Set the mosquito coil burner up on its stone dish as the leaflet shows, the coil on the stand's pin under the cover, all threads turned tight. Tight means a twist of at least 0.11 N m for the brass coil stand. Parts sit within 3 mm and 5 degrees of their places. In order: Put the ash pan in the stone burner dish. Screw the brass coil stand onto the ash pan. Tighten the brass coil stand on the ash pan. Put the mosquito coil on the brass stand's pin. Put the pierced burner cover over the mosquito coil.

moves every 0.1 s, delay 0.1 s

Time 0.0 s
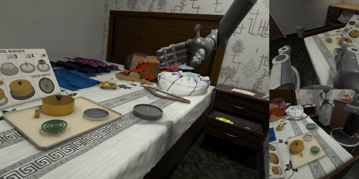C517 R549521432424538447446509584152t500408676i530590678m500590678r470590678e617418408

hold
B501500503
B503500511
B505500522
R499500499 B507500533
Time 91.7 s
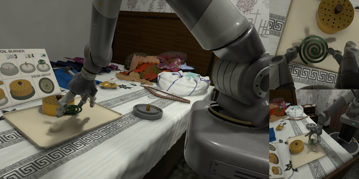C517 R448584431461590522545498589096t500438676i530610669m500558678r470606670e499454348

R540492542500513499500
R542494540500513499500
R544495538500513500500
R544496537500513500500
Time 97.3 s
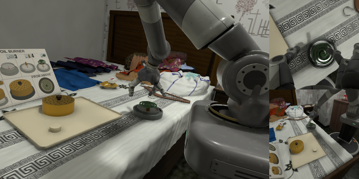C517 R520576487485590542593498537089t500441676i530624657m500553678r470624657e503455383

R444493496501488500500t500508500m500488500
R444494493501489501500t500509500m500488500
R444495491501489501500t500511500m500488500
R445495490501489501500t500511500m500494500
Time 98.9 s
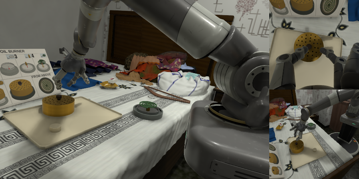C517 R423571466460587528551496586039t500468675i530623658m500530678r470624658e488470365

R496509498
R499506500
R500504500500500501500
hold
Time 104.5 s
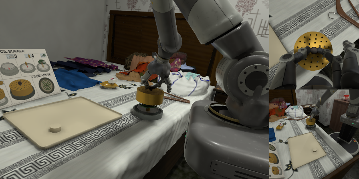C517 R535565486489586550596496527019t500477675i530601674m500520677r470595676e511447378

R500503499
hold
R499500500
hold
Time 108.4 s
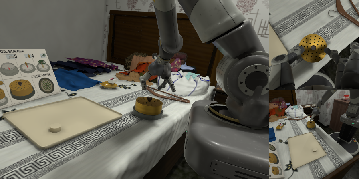C517 R536563483490586549596496527072t500452676i530618662m500547678r470616664e513445377

R504473488r500506495
R502483493i500501499
R501491496r500500499
R500497499i500502498
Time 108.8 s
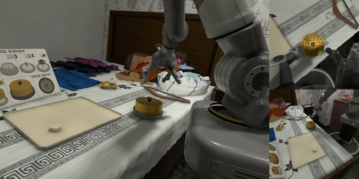C517 R537553478490586549596496527079t500448675i530623659m500550678r470621660e519437367

Rr500503497
Rr500503497
Rr500503497
Rr500503497
Rr500503497
Rr500503497
Rr500504496
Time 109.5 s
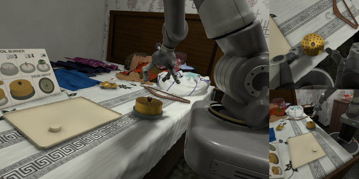C517 R537552478490587549596496527079t500448675i530622659m500550678r470616664e519437366

hold
Rr500506495
Ri500503497
hold
Rr500505496
Rr500505496
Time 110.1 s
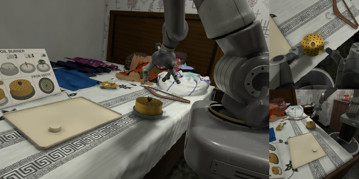C517 R537552478490587549596496527079t500448675i530622659m500550678r470618663e519437366

Ri500504496r500505496
Rr500504496
hold
hold
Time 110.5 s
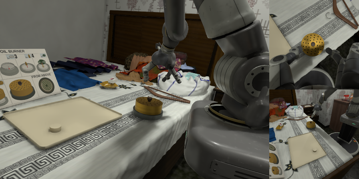C517 R537552478490587549596496527079t500448675i530622659m500550678r470622660e519437366

done
